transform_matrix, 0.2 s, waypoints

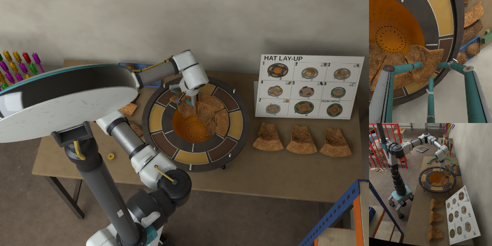R 412 -571 154, 37 -11 -92, 88 -28 39, 47, tips 0 -31 199, 25 15 199, -24 16 199. Base. Camera -358 68 1748, 37 -30 -88, -67 -75 -2
matrix: 0.306 0.877 0.371 0.412 0.952 -0.285 -0.112 -0.571 0.007 0.387 -0.922 0.154; gripper: 0.047; thumb: 0.000 -0.031 0.199; index: 0.025 0.015 0.199; middle: -0.024 0.016 0.199
base: 0.000 0.000 0.000

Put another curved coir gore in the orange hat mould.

matrix: 0.306 0.877 0.370 0.410 0.952 -0.284 -0.112 -0.570 0.007 0.387 -0.922 0.154; gripper: 0.032; thumb: 0.000 -0.026 0.198; index: 0.021 0.012 0.198; middle: -0.021 0.013 0.198
